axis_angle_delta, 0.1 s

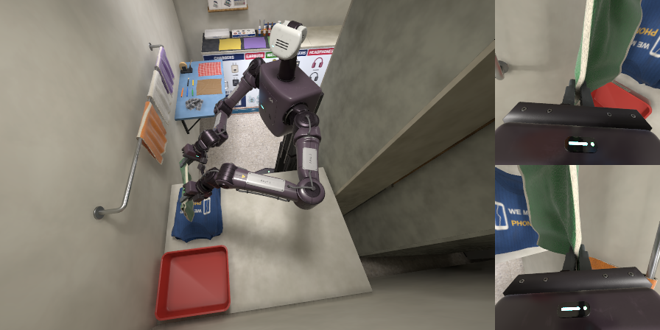R 623 71 458, 79 -2 -62, 61 -9 78, 6. L 660 252 463, 77 -13 -63, -62 10 -78, 9. Base. Camera 506 625 1212, -20 -48 -85, -92 40 -2

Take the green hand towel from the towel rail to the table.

right position: 1.6 0.4 -1.3; rotation: -0.62 0.44 0.65 2.0; gripper: 0.0
left position: 0.4 0.4 -1.4; rotation: 0.10 0.11 0.99 3.2; gripper: 0.6
base: 0.0 0.0 0.0
